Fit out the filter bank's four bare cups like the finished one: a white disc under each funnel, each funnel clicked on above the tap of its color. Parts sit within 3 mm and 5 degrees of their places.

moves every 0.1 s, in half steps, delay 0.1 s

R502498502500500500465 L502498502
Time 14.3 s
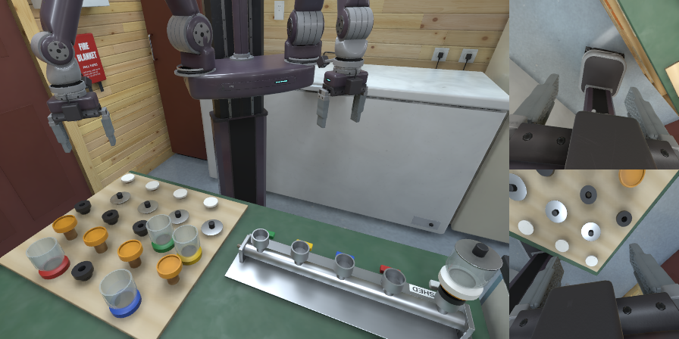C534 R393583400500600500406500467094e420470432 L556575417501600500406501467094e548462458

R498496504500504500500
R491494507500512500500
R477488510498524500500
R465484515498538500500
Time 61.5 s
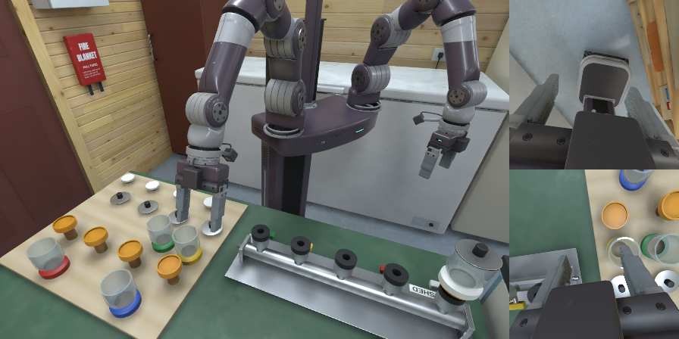C534 R463603351485592465409501542070e500503414 L635616419501600500415501447094e618502457

R363516534500532504500
R363518534500532504500
R363518534498532504500
R362518536498532504500
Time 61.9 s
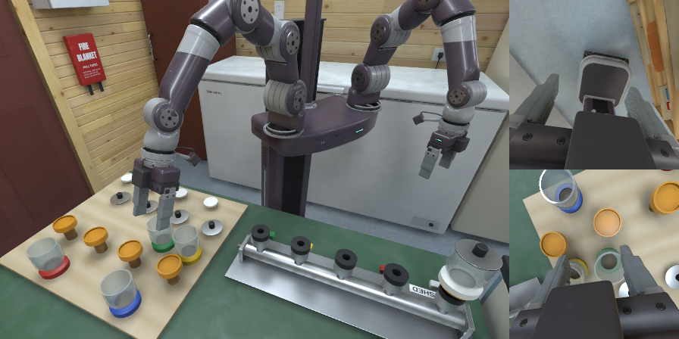C534 R438606357478592468419501558070e490508413 L635616419501600500415501447094e618502457

R362518536498532504500
R363518534498530504500
R363518534500530504500
R365518532500532504500
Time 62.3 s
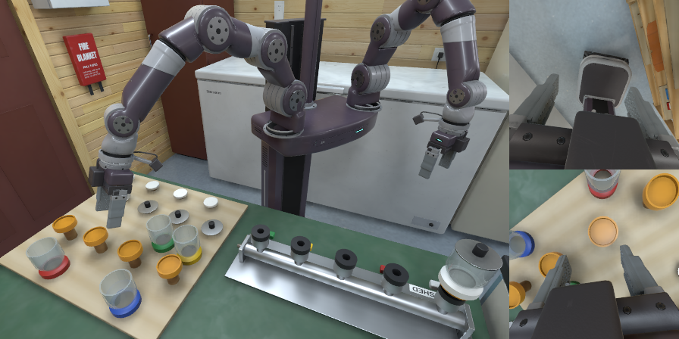C534 R409610364471591472434501575070e475517413 L635616419501600500415501447094e618502457

R373516531498530504500
R387514530497526506500
R416510523499520506500
R446506515500514504500
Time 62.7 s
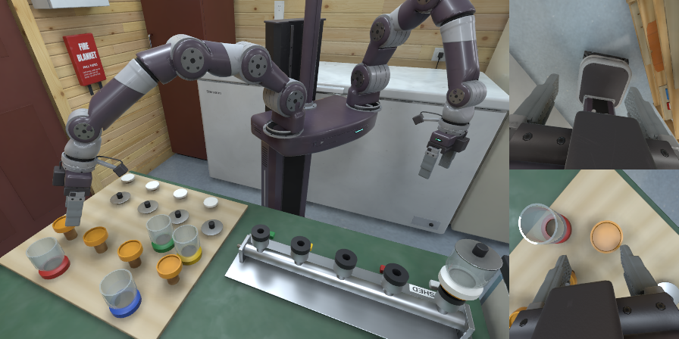C534 R384614370465591478450501586070e461531413 L634616419501600500415501447094e618502457

R475502508
hold
hold
hold
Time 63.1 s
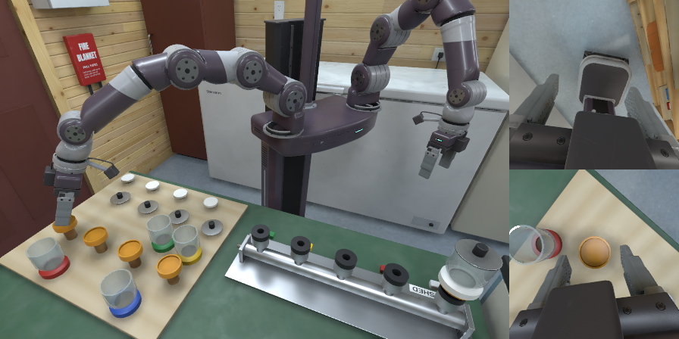C534 R379615371463591480453501588070e457536413 L635616419501600500415501447094e618502457

hold
hold
R500498500
hold
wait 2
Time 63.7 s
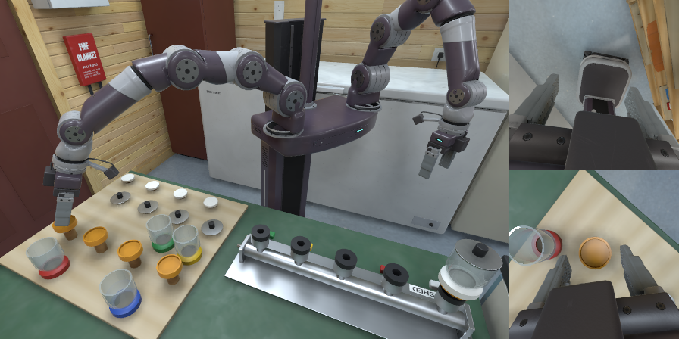C534 R379615371463590480453500588070e457537413 L635616419501600500415501447094e618502457

R498506500
R496514498
R492520495
R490522495
R492522497
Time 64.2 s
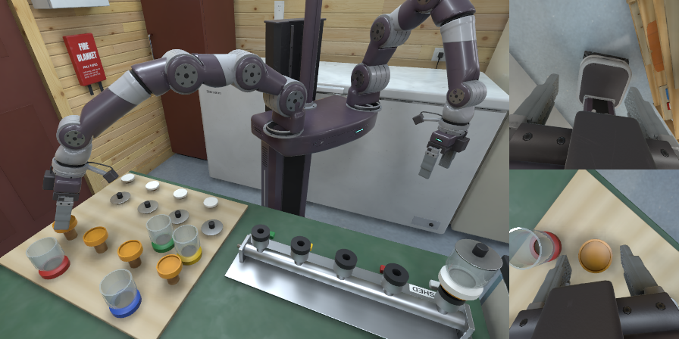C534 R377618370463591480453500588070e456541412 L635616419501600500415501447094e618502457

R494518497
R496510498
R498506500
hold
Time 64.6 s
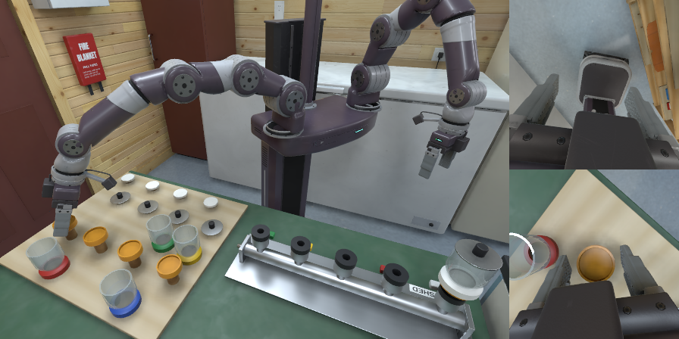C534 R376622369463591480453500588070e455545411 L635616419501600500415501447094e618502457

hold
R502498502500500500460
R502498502500500500460
R500498500500500500460
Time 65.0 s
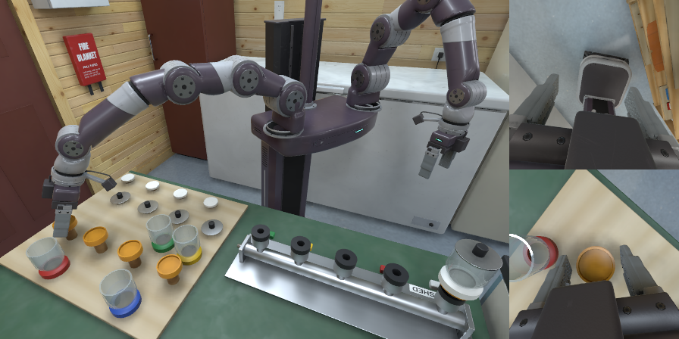C534 R376622369463591480453500588056e454545411 L635616419501600500415501447094e618502457

R500498500500500500490
R502498502500500500490
R502498502500500500490
hold
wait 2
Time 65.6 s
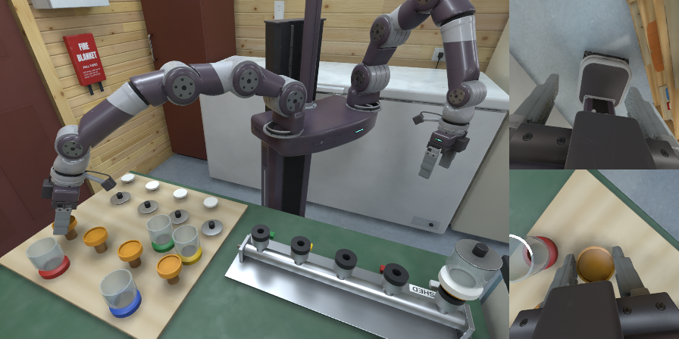C534 R376622369463591480453500588051e454545411 L635616419501600500415501447094e618502457

hold
R502484502
R502466502
R502450500
R508442499
R533444495500494500500
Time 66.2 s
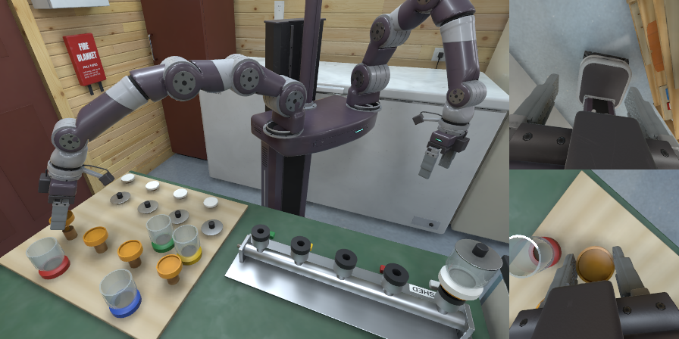C534 R376615369463591480453500588051e456540412 L635616419501600500415501447094e618502457

R559448487500486500500
R592454480500480500500
R617460476500476500500
R629468471500472498500
